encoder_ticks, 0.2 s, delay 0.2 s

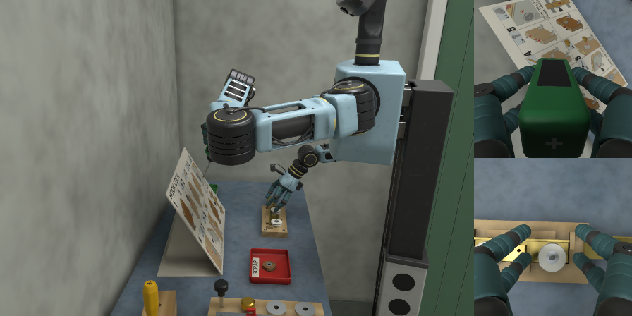R joints -38 26 -10 126 9 -50 98, 333 -208 66, 52 15 -84, 29 -96 0, 46, tips 18 -31 131, 19 31 131, -19 32 131, -19 -34 132. L joints 80 46 -76 127 -113 78 -122, 452 59 360, 41 -29 -86, -81 31 -49, 35, tips 18 26 130, 19 -25 130, -19 -24 130, -19 24 130. Torso joints 842. Base. Camera 47 1083 706, 30 -89 -33, -95 -32 1
1612,2341,1934,3481,2147,1481,3162,46,18,-31,131,19,31,131,-19,32,131,-19,-34,132,2958,2568,1187,3491,765,2939,655,35,18,26,130,19,-25,130,-19,-24,130,-19,24,130,842,0,0,2048

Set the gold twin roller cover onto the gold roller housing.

1613,2549,1983,3496,2419,1537,3020,47,18,-31,131,19,32,131,-19,32,131,-19,-32,131,2958,2569,1188,3491,766,2939,654,20,17,2,122,26,13,110,-12,10,114,-12,-12,111,842,0,0,2048
